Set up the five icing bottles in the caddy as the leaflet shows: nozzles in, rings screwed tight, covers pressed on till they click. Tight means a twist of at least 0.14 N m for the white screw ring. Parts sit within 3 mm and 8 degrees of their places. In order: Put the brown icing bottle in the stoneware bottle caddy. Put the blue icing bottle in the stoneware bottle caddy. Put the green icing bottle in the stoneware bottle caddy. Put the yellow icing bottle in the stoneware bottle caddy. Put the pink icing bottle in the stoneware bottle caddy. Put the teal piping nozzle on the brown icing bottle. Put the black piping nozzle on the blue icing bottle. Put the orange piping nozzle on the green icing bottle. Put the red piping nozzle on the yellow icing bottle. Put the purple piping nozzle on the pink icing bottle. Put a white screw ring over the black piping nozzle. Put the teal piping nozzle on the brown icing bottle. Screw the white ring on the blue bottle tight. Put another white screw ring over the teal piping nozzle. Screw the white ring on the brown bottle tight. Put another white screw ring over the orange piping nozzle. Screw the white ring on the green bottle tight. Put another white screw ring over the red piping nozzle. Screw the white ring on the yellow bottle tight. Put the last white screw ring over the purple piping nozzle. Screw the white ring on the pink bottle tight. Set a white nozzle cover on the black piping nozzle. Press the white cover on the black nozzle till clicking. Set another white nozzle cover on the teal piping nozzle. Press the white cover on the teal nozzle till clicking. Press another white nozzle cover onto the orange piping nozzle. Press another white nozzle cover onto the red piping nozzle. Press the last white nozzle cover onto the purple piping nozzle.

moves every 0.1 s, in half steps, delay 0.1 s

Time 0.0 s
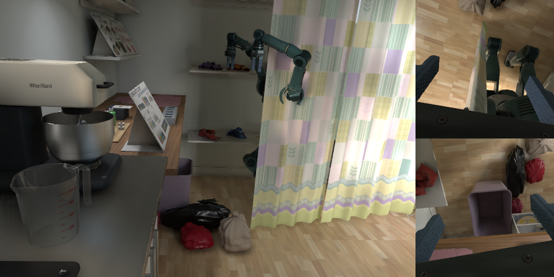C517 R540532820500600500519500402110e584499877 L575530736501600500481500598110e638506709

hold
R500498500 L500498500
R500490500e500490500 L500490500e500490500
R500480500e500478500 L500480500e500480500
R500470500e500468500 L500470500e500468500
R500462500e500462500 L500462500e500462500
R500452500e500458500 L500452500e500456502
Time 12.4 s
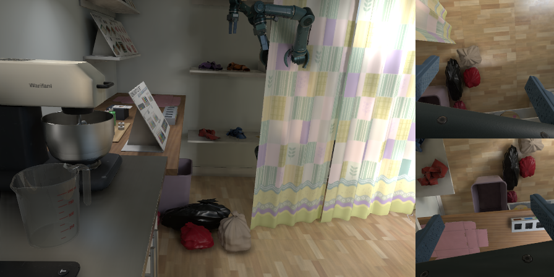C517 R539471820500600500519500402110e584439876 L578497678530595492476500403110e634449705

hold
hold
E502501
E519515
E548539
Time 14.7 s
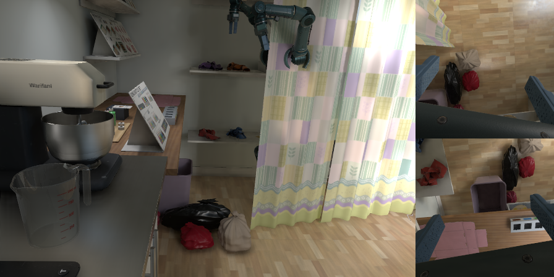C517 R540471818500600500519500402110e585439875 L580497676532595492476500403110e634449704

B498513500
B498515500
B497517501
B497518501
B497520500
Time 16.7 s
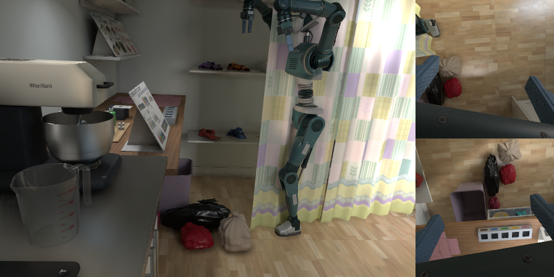C517 R559471764500600499519499402110e603439822 L599497622532595492477500403110e653449651

B494540501
B494541501
B494542501
B494542500
B494542500
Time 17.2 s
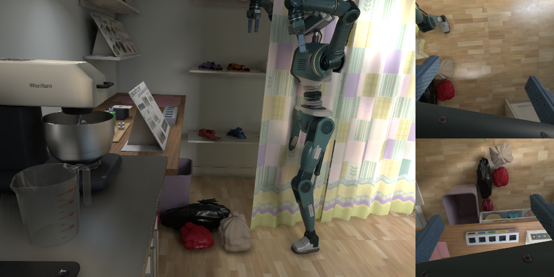C517 R567471743500600499520500402110e610439801 L607497601532595493477500403110e661449631

B494542501
B494542501
B494542501
B494542500
B494541501
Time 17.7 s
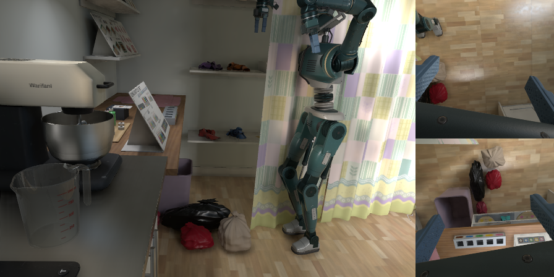C517 R574471721500600499520499402110e618439780 L615497580532595493477500403110e669449610

B494540501
B494540501
B495539500
B495538500
B495538501
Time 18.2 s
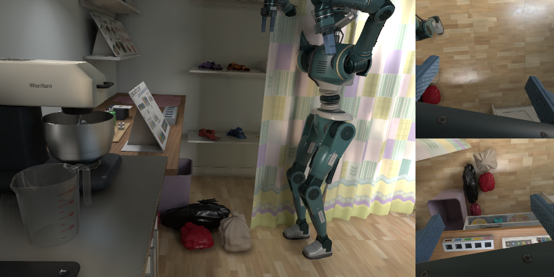C517 R582471701500600500520500402110e625439760 L623497559532595493478500403110e676449589

B494536501
B495535501
B495534500
B495533500
B495532500
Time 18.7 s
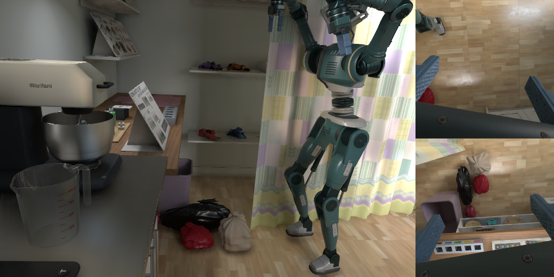C517 R588471683500600499520500402110e631439741 L630497542532595493478500403110e683449571

B496530501
B496529501
B496527501
B497525500
B497523500
